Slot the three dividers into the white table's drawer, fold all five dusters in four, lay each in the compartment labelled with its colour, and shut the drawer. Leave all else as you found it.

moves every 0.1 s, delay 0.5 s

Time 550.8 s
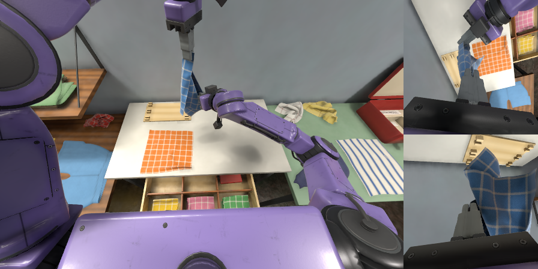C558 R503598359461554575411500454002e598602295 L491556354500600500451500413002e450517282

R522494499493490495500e519475493 L504500499500523500500
R523495499493490495500 L504501499500523500500
R523495499493490494500 L504502498500524500500
R523495498493489494500 L504503498500524500500
R523495498493489494500 L503504499500524500500
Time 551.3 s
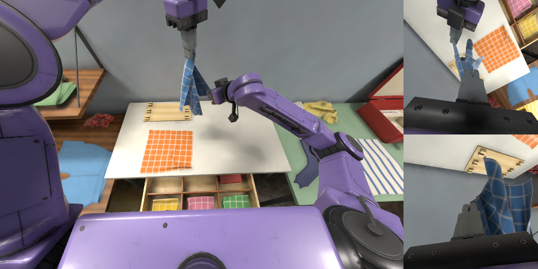C558 R510596359456563564418500443002e605594293 L493555353500600500429500430002e449517283

R522495498493490494500 L503505499500523500500
R522495498493490493500e509481496 L503506499500523500500
R522495498494490493500e508483496 L504507499501523500500
R522495498494490493500 L504507498501523500500
R522495498494490493500 L504508498500523500500
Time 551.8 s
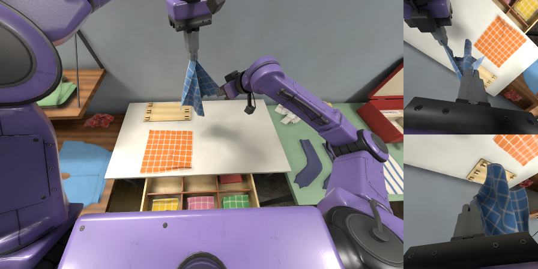C558 R519594358453572550427500431002e612585290 L494557353500600500409500458002e448519285

R521496498494490493500 L504509498500523500500
R521496498494490493500 L504510499500523500500
R521496498495490492500 L504512499500524500500e493506507
R520496497495489492500 L504512499500524500500
R519496497495489492500 L504512499500524500500
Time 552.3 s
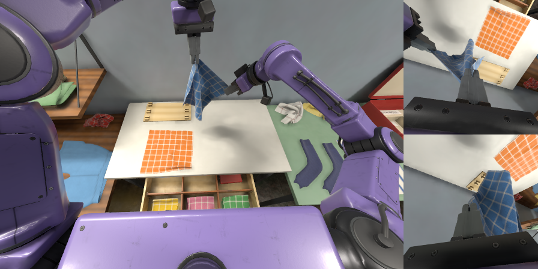C558 R527592358454580539436500423002e614580289 L496559352500600500401500485002e447519285

R518496497495490492500 L504513499500523500500
R517497497496490492500 L504514499500523500500
R516497497496490492500 L504514499500523500500
R516497497496490492500e496495504 L504514498500523500500
R515497496496490492500 L504515498500523500500
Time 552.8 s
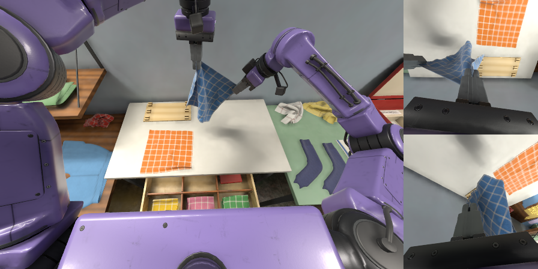C558 R535591357457586527447500415002e615577289 L497563352500600500401500516002e445521287

R514497497497490491500 L504515498500523500500
R514497497497490491500 L504515498500524500500e492510508
R513497497497490491500 L504515499500524500500
R512497497497490491500 L503515499500524500500
R511497496497489491500 L503515499500523500500
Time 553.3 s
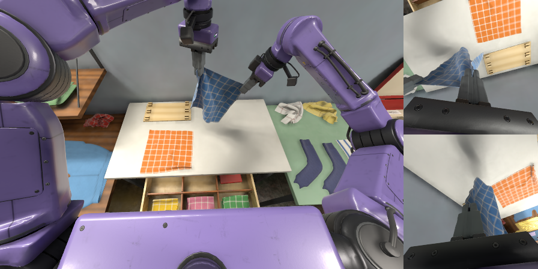C558 R542589356464592515460500408002e614573290 L499569351500600500413500549002e443524290

R510498496498489491500 L504514499500523499500
R510498496498490491500 L504515498500523499500
R510498497498490491500 L504514498500523500500
R509498497498490491500 L504515499500523500500
R509499497499490491500 L504514499500523500500e496512508
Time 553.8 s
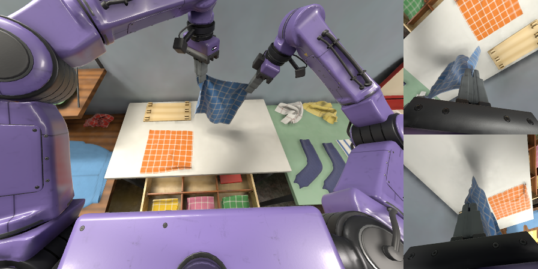C558 R547588354473596508471500404002e612570292 L501575351500600500430500571002e441527293

R508499497499490492500 L504513499500522500500e496513508
R505499498499493494500 L503510499500517500500
R503499499
hold
hold
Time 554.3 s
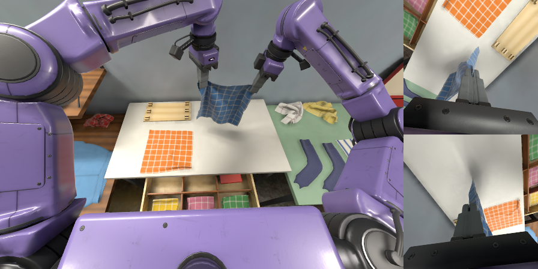C558 R551588353485599502486500401002e610566293 L502581350500600500458500591002e439531296

hold
hold
R502499499500497497500 L501504500500507500500
R504499498500493495500 L502508499500514500500
R505499497500491492500 L503511499500520500500
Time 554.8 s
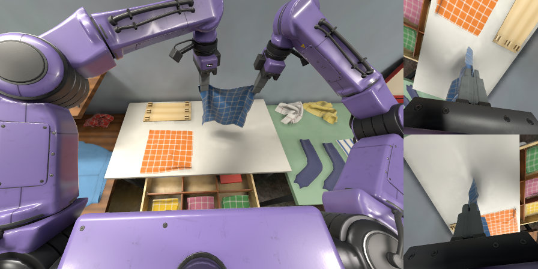C558 R553588353490600500492500400002e609565294 L503583350500600500472500596002e438533297

R506500497500490492500 L503512499500521500500
L503509499500516500500
hold
R501500499500498498500
hold
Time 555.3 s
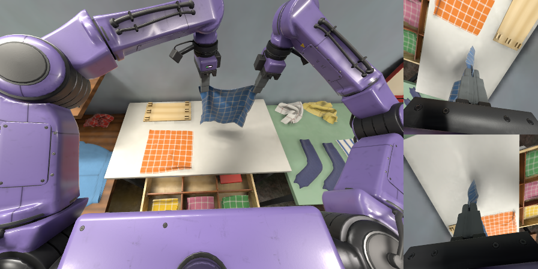C558 R554587352494600500497500400002e609564294 L504585350500600500482500598002e438535298

hold
hold
hold
hold
hold
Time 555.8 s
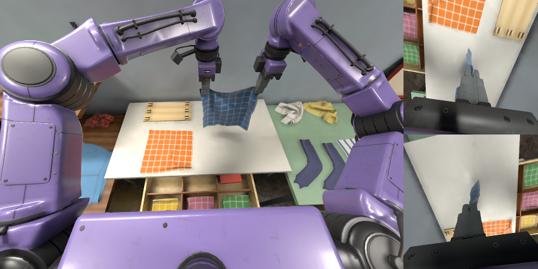C558 R555587352500600500503500400002e609562294 L504587350500600500496500600002e438536299

hold
hold
hold
hold
hold
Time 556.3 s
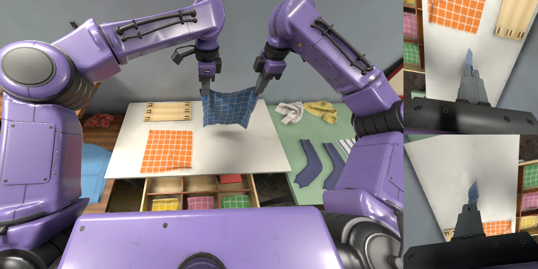C558 R555587352500600500504500400002e608562294 L504588350500600500496500600002e438536299

hold
hold
hold
hold
hold
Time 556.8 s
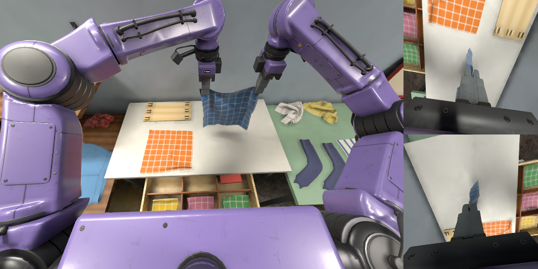C558 R555587352500600500504500400002e608562294 L504587350500600500496500600002e438536299

hold
hold
hold
hold
R511505507504500500500 L510506507504501500500
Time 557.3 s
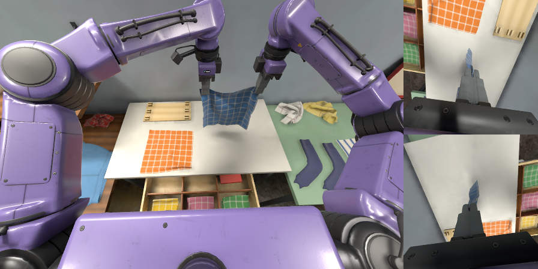C558 R555587352500600500504500400002e608562294 L504587350500600500496500600002e438536299

R523511514508500501500 L520512513508501500500
R534517520511500501500 L530517519512501500500
R540520522513500501500 L535519522513500500500e527513505
R541520523513500500500 L537519523514500500500
R538518522513500500500e515526484 L534518522513500500500
R527512516510500500500 L524513516510500500500
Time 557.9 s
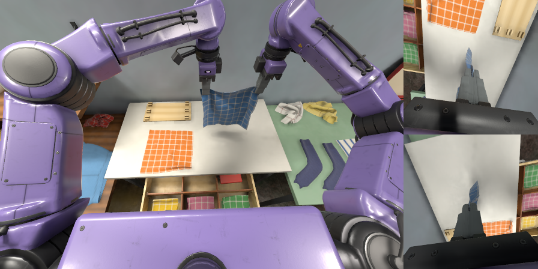C558 R557588353500600503504503400002e610564294 L507589351500600502496498600002e440537300

R515507509
hold
hold
hold
hold
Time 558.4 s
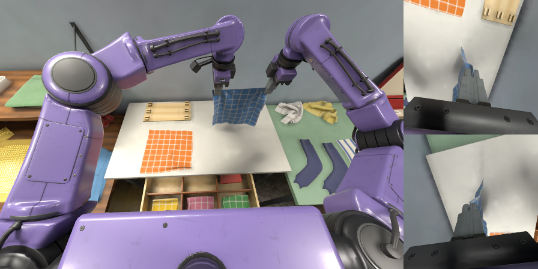C558 R571596361499598518504518402002e616574287 L519596359499598518496482598002e451542301

hold
hold
L500500500
hold
hold
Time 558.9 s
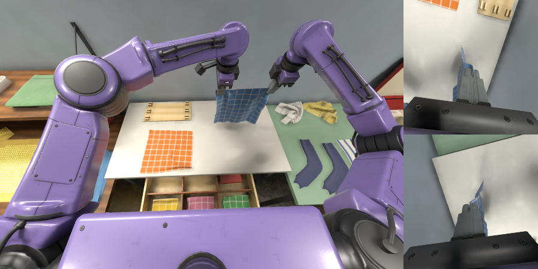C558 R573597362499598521503521402002e617575287 L521597360499598521496479598002e452542301

hold
hold
hold
hold
hold
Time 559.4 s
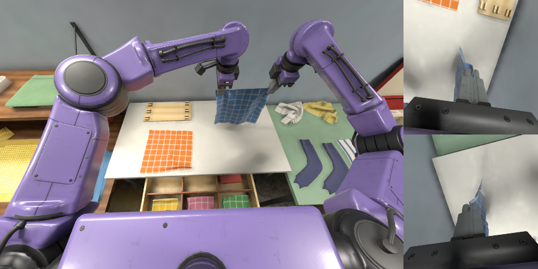C558 R573597362499598521503521402002e617575287 L521597360499598520496480598002e452542301

hold
hold
hold
hold
hold
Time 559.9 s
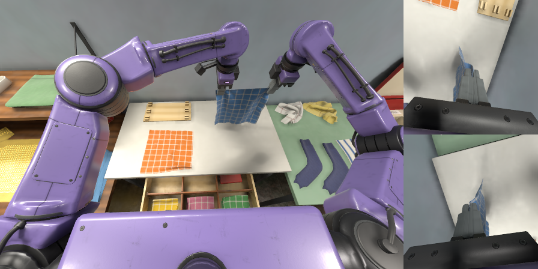C558 R573597362499598521503521402002e617575287 L520597360499598520496480598002e452542301

hold
hold
hold
hold
hold
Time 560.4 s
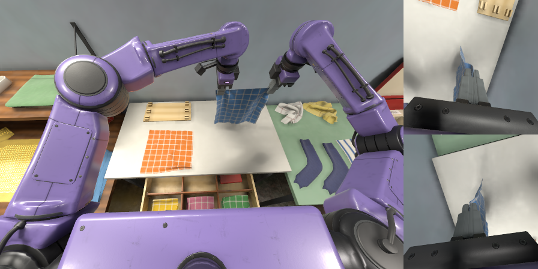C558 R573597362499598521503521402002e617575287 L521597360499598520496480598002e452542301

hold
hold
hold
hold
hold
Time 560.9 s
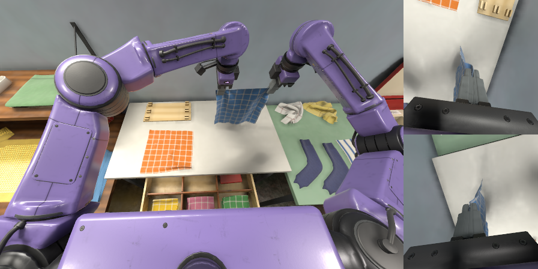C558 R573597362499598521503521402002e617575287 L521597360499598520496480598002e452542301

hold
hold
hold
hold
hold
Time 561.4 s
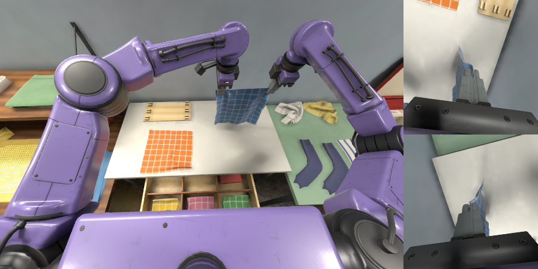C558 R573597362499598521503521402002e617575287 L520597360499598520496480598002e452542301

hold
hold
hold
hold
hold
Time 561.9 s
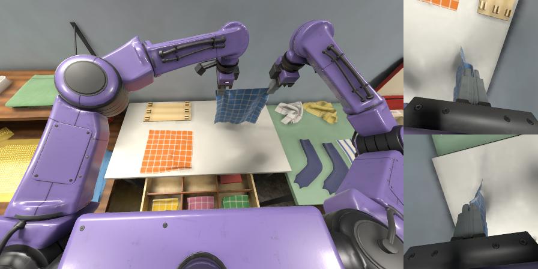C558 R573597362499598521503521402002e617575287 L521597360499598520496480598002e452542301

hold
hold
hold
hold
R500504493 L500504493
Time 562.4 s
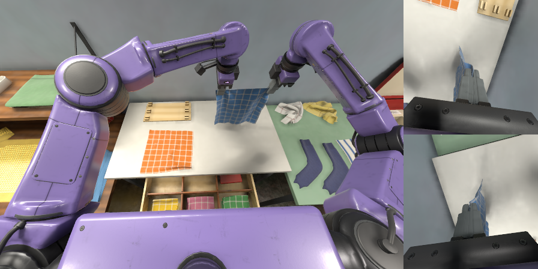C558 R573597362499598521503521402002e617575287 L521597360499598520496480598002e452542301

R500507486499500500500 L500508486
R500511480 L501511480499500500500
R500512478498500500500 L501512478
R500513477 L501512477498500500500
R500513478498500500500 L501512478498500500500e491499501
R500513478498500500500 L501513478
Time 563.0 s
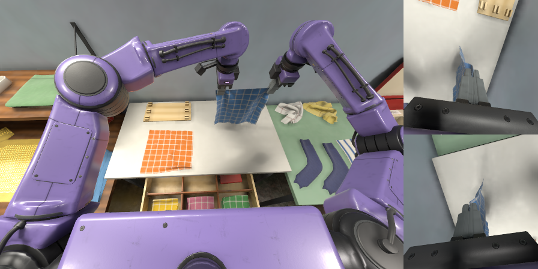C558 R573597362499598521503521402002e617575286 L521597360499598520496480598002e452542301

R500513478498500500500e509504486 L502514477498500500500
R501517476496500500500e509504485 L501517476497500500500
R501520474495500500500e508506486 L501521475495500500500
R501524473494500500500 L501524474494500500500
R501526473494500499500 L501526473493500500500
